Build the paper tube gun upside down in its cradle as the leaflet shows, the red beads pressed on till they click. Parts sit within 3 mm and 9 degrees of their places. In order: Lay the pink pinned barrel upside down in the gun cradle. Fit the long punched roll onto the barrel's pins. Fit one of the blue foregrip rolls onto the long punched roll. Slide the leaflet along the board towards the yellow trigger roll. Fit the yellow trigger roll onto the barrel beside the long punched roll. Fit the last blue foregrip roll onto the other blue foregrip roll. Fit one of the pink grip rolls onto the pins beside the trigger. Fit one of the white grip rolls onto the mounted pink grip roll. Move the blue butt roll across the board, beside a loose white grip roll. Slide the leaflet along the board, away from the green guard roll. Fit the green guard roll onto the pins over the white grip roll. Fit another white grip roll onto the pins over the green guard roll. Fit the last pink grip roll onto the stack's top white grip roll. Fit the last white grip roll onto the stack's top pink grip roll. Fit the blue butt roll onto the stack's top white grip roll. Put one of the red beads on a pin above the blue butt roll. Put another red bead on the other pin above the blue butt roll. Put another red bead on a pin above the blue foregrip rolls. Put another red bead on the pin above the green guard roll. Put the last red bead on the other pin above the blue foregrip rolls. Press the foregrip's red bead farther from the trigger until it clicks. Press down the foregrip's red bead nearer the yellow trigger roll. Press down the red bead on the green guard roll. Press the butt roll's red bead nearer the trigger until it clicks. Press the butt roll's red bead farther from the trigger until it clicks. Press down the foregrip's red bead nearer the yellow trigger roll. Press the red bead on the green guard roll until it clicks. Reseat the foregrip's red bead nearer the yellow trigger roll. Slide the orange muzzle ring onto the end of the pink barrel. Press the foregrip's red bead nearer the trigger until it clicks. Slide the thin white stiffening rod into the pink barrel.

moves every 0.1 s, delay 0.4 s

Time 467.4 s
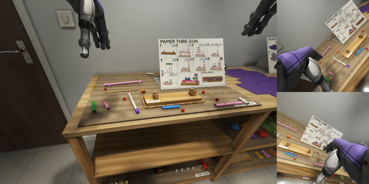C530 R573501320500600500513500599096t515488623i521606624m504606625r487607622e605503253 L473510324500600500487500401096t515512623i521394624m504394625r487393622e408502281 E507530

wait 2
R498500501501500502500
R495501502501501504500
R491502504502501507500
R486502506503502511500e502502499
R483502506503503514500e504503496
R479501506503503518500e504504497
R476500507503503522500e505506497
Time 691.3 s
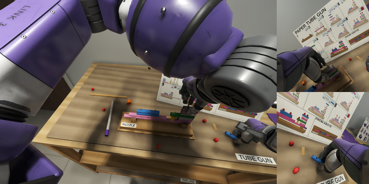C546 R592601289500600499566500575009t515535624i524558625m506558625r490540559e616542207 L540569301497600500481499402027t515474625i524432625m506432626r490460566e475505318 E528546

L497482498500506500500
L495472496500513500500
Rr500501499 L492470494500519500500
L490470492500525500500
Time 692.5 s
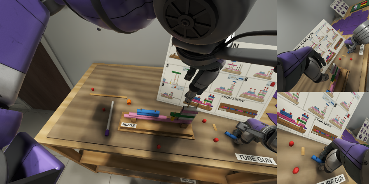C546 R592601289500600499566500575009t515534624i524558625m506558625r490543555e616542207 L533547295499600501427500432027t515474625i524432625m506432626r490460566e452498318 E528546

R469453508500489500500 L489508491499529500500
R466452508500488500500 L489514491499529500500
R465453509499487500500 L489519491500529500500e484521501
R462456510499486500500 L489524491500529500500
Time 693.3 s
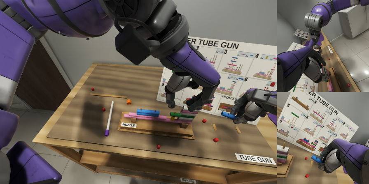C546 R572569293500600500546500589009t515534624i524558625m506558625r490543555e615531218 L524550287500600501400500509027t515474625i524432625m506432626r490460566e433513320 E528546

R463490509500486501500 L492554494500518500500
R473500507500489501500 L496551497500511500500e499525499
R485511504500493500500 L498545498e501519498
R495514501500497500500 L500537499
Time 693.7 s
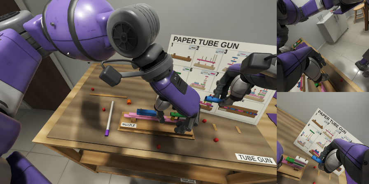C546 R554555298501600500525500597009t515534624i524558625m506558625r490543555e611521231 L519565283500600500413500548027t515474625i524432625m506432626r490460566e430524320 E528546

R499509500 L500529500
L500520500
R500500500 L500509500
hold
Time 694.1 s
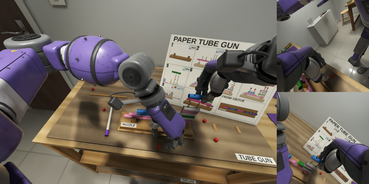C546 R544556300501600499512501599009t515534624i524558625m506558625r490543555e607521239 L517586281500600500420500560027t515474625i524432625m506432626r490460566e429536320 E528546

hold
hold
Lt500501500i500498501m500500499
Lt500509501i499489502m499509493
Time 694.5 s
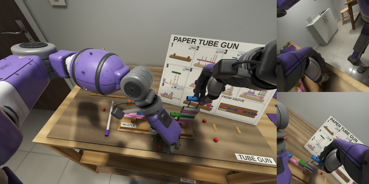C546 R544558300500600500511500599009t515534624i524558625m506558625r490543555e607522239 L518593282500600500420500560027t515474625i524432625m506432626r490460566e429540319 E528546

Lt499522501i496475501m499519478
Lt500531499i494469498m500520463
Lt500528497i494475496m501511463
Li495487497m501504474
Lm501501489
Lm500501495
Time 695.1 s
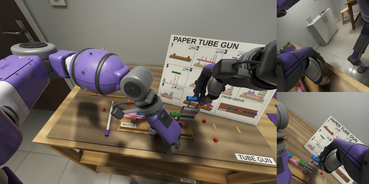C546 R544558300500600500512500599009t515534624i524558625m506558625r490543555e607523239 L518592282500600500420500560044t514490626i521413628m505448609r490460566e429540319 E528546

hold
hold
hold
hold
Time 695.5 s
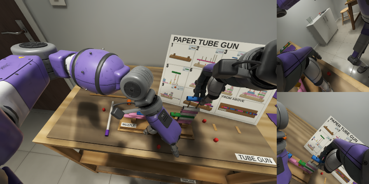C546 R544558300500600500512500599009t515534624i524558625m506558625r490543555e607523239 L518592282500600500420500560071t515512623i515396624m506456575r490460566e429540319 E528546

hold
R500502500
R500503500499499499500
R500504500
R500503501
R500504500
R500504500
R500504500
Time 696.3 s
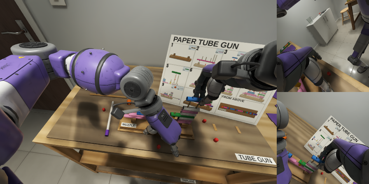C546 R544558300501600499511501599009t515534624i524558625m506558625r490543555e607523239 L518592282500600500420500560071t515512623i515396624m506456574r490460566e429540319 E528546

R500503500
R500503500
R500504500
R500505500
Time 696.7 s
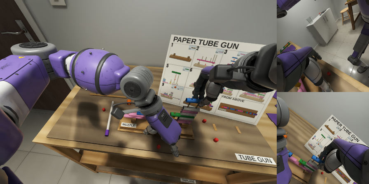C546 R544560300501600499511501599009t515534624i524558625m506558625r490543555e607524240 L518592282500600500420500560071t515512623i515396624m506456574r490460566e429540319 E528546

R500505500
R500505500
R500505500
R500506500
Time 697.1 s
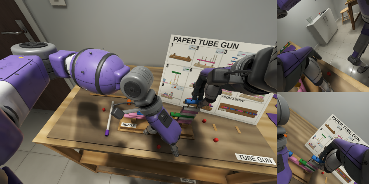C546 R544561300501600499511501599009t515534624i524558625m506558625r490543555e607524240 L518592282500600500420500560071t515512623i515396624m506456574r490460566e429540319 E528546

R500506500
R500506500
R500505500
hold
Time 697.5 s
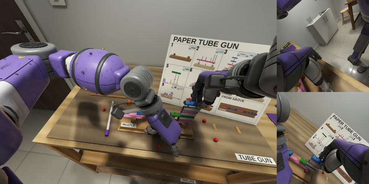C546 R544563300501600499511501599009t515534624i524558625m506558625r490543555e607526240 L518592282500600500420500560071t515512623i515396624m506456574r490460566e429540319 E528546

hold
hold
hold
hold
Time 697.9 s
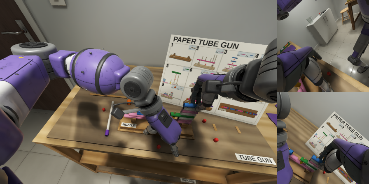C546 R544566300501600499511501599009t515534624i524558625m506558625r490543555e607527239 L518592282500600500420500560071t515512623i515396624m506456574r490460566e429540319 E528546

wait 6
Rt502511497m500494497
hold
hold
hold
hold
hold
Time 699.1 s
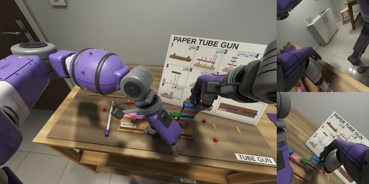C546 R544566300501600499511501599009t515534624i524558625m507558625r490543555e607527239 L518592282500600500420500560071t515512623i515396624m506456574r490460566e429540319 E528546

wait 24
Rt500512496
hold
hold
hold
hold
hold
hold
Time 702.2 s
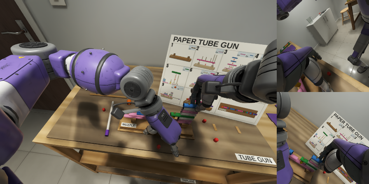C546 R544566300501600499511501599009t515534624i524558625m507558625r490543555e607527239 L518592282500600500420500560071t515512623i515396624m506456574r490460566e429540319 E528546

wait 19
Rt501508497i499496499m499496498 Lt500492501i500503501
Rt500502500i500499500m500499500 Lt500487501i500509501
Rt500499500i500501500m500501500 Lt500485501i500512501
Rt500499500i500501500m500501500 Lt500487500i500509499
Rt500499500i500502500m500502500 Lt500487500i500505498
Rt500498500i500503500m500502500 Lt500486500i500506499
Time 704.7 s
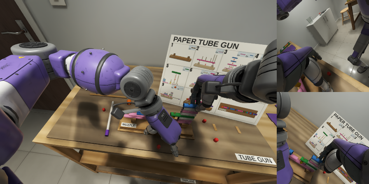C546 R544566300501600499511501599009t515534624i524558625m506558625r490543555e607527239 L518592282500600500420500560065t515507624i515398625m506456574r490460566e429540319 E528546

Rt500494500i500507500m500507500r500499502 Lt500487500i500511500
Ri500507500m500507500r500499505 Lt500490500i500513500
Rr500497506 Lt500492500i500512500
Rr500498506 Lt500499500i500511500
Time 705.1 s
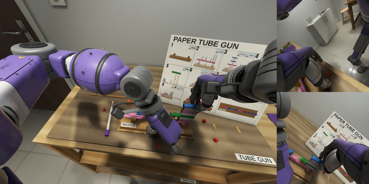C546 R544566300501600499511501599014t515532624i524560625m507560625r490543555e607527239 L518592282500600500420500560041t515489624i515411625m506456574r490460566e429540319 E528546

Rr500499505 Lt500499500i500504500
Rr500500504 Lt501498500i500504500
Li500503499
Lt501492498i501508498m500500498r500500498
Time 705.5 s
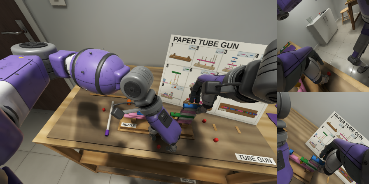C546 R544566300501600499511501599026t515526624i524567625m507567625r490540561e607527239 L518592282500600500420500560021t515477624i515426625m506456574r490460566e429540319 E528546

Lt500499500i499500500m501500500r500500501
Lt500496499i500503500m500500499r500499500
R500497500 L500501500t499502501i499498501m500500501r500500501
R501486500 L500505500t500498500i500502500
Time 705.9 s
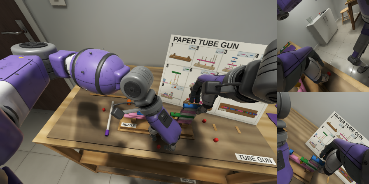C546 R544566300501600499511501599027t515526624i524568625m507568625r490540566e607527239 L518592282500600500420500560016t515475624i516432625m506456574r490460566e429540319 E528546

R505477501500498500500e502484495 L500508500t500503501i500499501
R519483506501493500500 L500506500t500502500m500500501
R533498509501488500500
R538521510500486501500 L501500500
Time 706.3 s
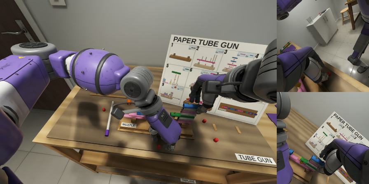C546 R544565300501600499511501599027t515526624i524568625m507568625r490540566e607527239 L518593282500600500420500560013t515472624i515433625m506457573r490460566e429540319 E528546

R535538510500486501500
R530548509501488501500
R524546507501491500500
R519541505501493500500
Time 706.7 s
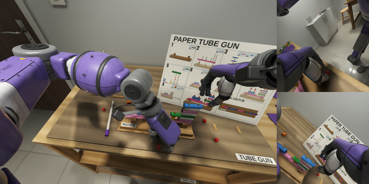C546 R553560303501600500499501600027t515526624i524568625m507568625r490540566e610525233 L517594282500600500420500560015t515474624i515432626m506457574r490460566e429541319 E528546

R515535504500494500500e501512491
R512527503500496500500e501507493
R509521502500497500500
R505511501
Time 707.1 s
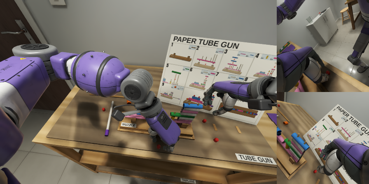C546 R565579306500600500483500599027t515526624i524568625m507568625r490540566e614535223 L517594282500600500420500560015t515474624i515432626m506457574r490460566e429541319 E528546

R502504500500499500500
hold
hold
hold
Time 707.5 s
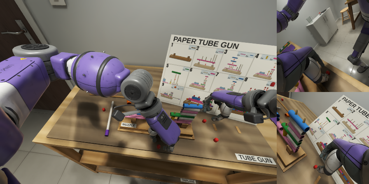C546 R569589307500600500477500597027t515526624i524568625m507568625r490540566e614540220 L518595282500600500420500560015t515474624i515432626m506457574r490460566e429541319 E528546

Rt500495501i499507501m499496497
Rt500483502i497520502m498483485
Rt500471500i496530500m499477468
Rt500469498i494528497m501483457
Rt500479497i494517496m501493471
Rm501500485
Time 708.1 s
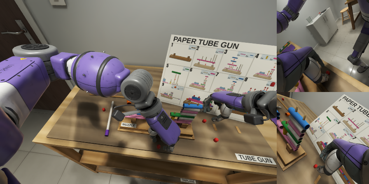C546 R570590307500600500477500597028t515525624i524570626m506566624r490540566e614540220 L518595282500600500420500560015t515474624i515432626m506457574r490460566e429541319 E528546

hold
Rm500501497
hold
Rm500500499
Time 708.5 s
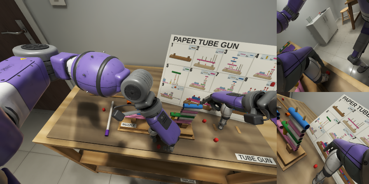C546 R570590307500600500477500597067t515491624i517603625m506543580r490540566e614540220 L518595282500600500420500560015t515474624i515432626m506457574r490460566e429541319 E528546

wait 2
L501502500
L501504500
L501506500
L500506501
L500506501
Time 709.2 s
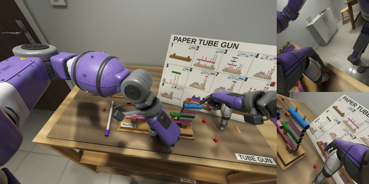C546 R570590307500600500477500597071t515488623i515605624m506544574r490540566e614540220 L518595282500600500420500560015t515474624i515432626m506457574r490460566e429541319 E528546

L500506500
L500506500
L500505500
L500505500
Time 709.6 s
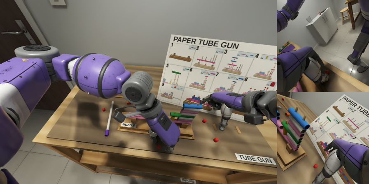C546 R569590307500600500477500597071t515488623i515605624m506544574r490540566e614540220 L518597282500600500420500560015t515474624i515432626m506457574r490460566e429543319 E528546

L500506500
L500506500
L500505500
L500503500
